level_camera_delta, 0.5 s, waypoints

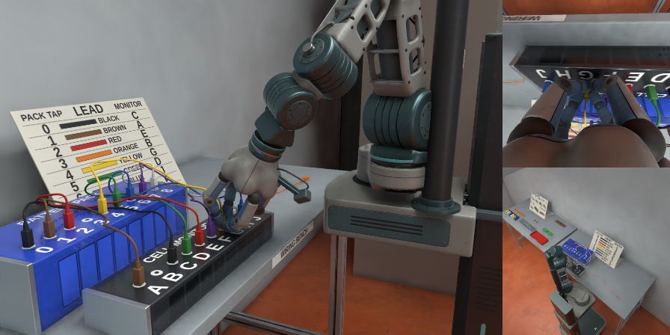R -44 284 789, -40 86 31, -89 -29 -34, 4, tips 0 -5 156, 10 0 157, 0 18 155, -16 0 155. Base. Camera 360, 0 23 97, 100 1 0

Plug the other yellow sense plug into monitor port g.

R500500499502500504496t500520486i467500475m501472482r527500482 B500500500
